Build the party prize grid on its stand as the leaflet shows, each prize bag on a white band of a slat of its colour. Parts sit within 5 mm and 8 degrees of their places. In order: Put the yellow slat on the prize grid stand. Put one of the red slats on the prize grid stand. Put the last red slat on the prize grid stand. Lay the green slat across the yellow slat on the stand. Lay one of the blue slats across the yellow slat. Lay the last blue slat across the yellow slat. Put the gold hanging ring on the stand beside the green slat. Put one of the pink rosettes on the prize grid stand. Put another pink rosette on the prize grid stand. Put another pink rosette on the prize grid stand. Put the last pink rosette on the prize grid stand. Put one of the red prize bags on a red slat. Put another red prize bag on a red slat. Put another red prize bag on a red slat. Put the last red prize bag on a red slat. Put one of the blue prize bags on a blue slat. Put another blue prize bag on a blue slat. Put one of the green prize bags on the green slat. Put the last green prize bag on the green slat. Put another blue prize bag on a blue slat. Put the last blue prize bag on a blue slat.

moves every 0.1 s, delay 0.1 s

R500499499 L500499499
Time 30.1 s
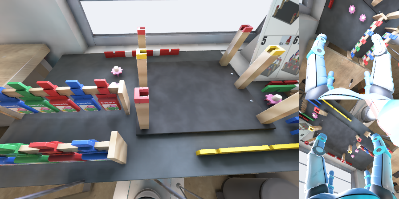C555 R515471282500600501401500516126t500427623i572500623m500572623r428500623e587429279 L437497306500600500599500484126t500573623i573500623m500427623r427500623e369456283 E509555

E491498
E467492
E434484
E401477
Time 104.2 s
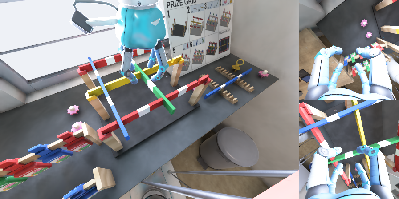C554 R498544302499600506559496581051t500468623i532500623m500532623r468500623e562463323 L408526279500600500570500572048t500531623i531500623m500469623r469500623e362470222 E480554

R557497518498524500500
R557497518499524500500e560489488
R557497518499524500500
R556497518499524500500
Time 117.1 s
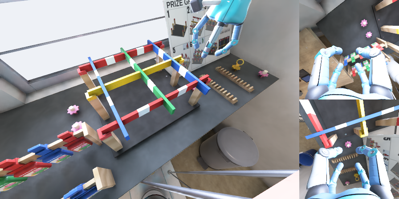C554 R546545328497600507555496584048t500469623i531500623m500531623r469500623e609458311 L408526279500600500570500572048t500531623i531500623m500469623r469500623e362470222 E480554

R552516528498527501500e522499483
R552516528498526501500
R551515529498526501500
R551516528498526500500
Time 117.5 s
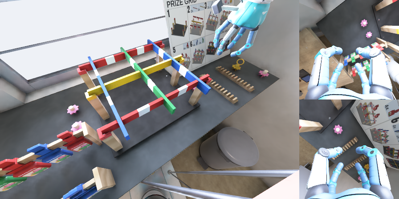C554 R569552340498600505583499556048t500469623i531500623m500531623r469500623e620457303 L408526279500600500570500572048t500531623i531500623m500469623r469500623e362470222 E480554

R551516528498526500500
R551516528498526500500
R551515528498526500500
R551515529499526500500
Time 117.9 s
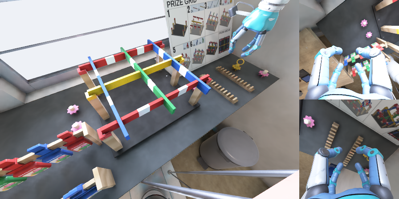C554 R592559352499600502598501519048t500469623i531500623m500531623r469500623e623461301 L408526279500600500570500572048t500531623i531500623m500469623r469500623e362470222 E480554

R547516526499524499500
R540518522499520499500
R527519515499514500500
R513517507500507500500
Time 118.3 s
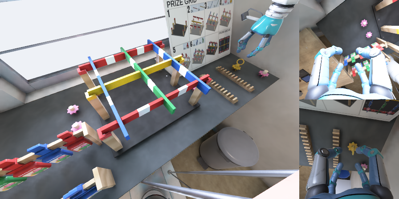C554 R611567362499600500599501486048t500469623i531500623m500531623r469500623e620470303 L408526279500600500570500572048t500531623i531500623m500469623r469500623e362470222 E480554

R505512502
R502506500
R500501499
hold
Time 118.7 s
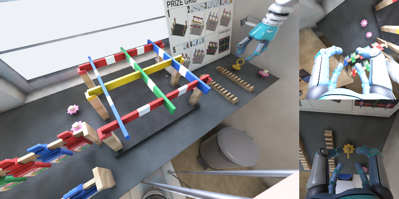C554 R613572363499600500598501482048t500469623i531500623m500531623r469500623e618476304 L408526279500600500570500572048t500531623i531500623m500469623r469500623e362470222 E480554

hold
hold
R500502499t500506500i494500500m500495500r506500500
R501506498
R501511497500500499500t500506500m500495500r506500500
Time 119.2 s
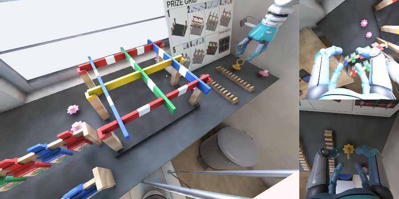C554 R612573363499600500598501483043t500472623i528500623m500529623r472500624e618476304 L408526279500600500570500572048t500531623i531500623m500469623r469500623e362470222 E480554

R501513497t500506500i494500500m500495500r506500500
R500515497t500506500i494500500m500495500r506500500
R500515498t500506500i494500500m500495500r506500500
R500513499t500506500i494500500m500495500r506500500
